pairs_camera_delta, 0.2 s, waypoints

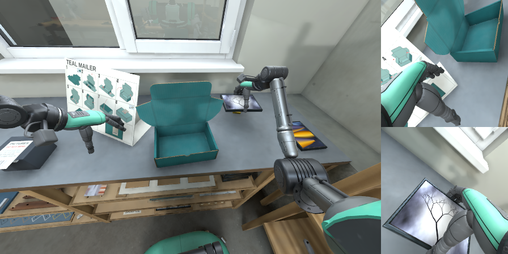R 254 -129 649, -5 67 74, -8 -74 66, 96, tips 17 -25 117, 22 115 117, 5 114 123, -12 113 119, -29 107 100. L -286 39 439, 0 65 76, -59 61 -53, 96, tips 15 12 123, 21 -105 124, 4 -106 125, -12 -107 121, -29 -104 102. Base. Head -12 36. Camera 1259, 3 -70 -71

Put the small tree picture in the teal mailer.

R: position x=+1 y=+0 z=+0 rotation rx=+0.0 ry=+0.0 rz=+0.0 thumb thumb_x=-7 thumb_y=+9 thumb_z=+2 index index_x=+0 index_y=-7 index_z=+2 middle middle_x=+1 middle_y=-21 middle_z=+3 ring ring_x=+1 ring_y=-13 ring_z=+4 little little_x=+0 little_y=+0 little_z=+0 | L: position x=+1 y=+0 z=+0 rotation rx=+0.0 ry=+0.0 rz=+0.0 grip=-1 thumb thumb_x=+0 thumb_y=+0 thumb_z=+0 index index_x=+0 index_y=-1 index_z=+0 middle middle_x=+0 middle_y=+0 middle_z=+0 ring ring_x=+0 ring_y=+0 ring_z=+0 little little_x=+0 little_y=+0 little_z=+0
